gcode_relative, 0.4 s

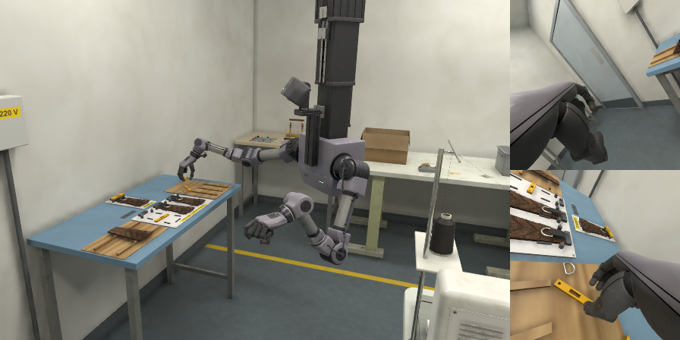R 474 -754 61, 0 1 -100, 100 4 0, 29, tips 15 25 124, 22 69 125, 5 69 125, -11 40 66, -27 38 60. L 546 300 130, 47 0 -88, -88 0 -47, 23, tips 15 -20 108, 23 -72 109, 5 -44 74, -11 -40 66, -27 -37 60. Base. Camera 1126 1438 773, -43 -86 -28, -89 45 1

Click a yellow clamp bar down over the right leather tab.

T1 G91 G1 X0.0 Y0.0 Z0.0 A0.0 B0.0 C0.0 S29.2
T2 G91 G1 X0.0 Y0.0 Z0.0 A0.0 B0.0 C0.0 S23.2
M100 (base) -4.8 -5.0 0.5
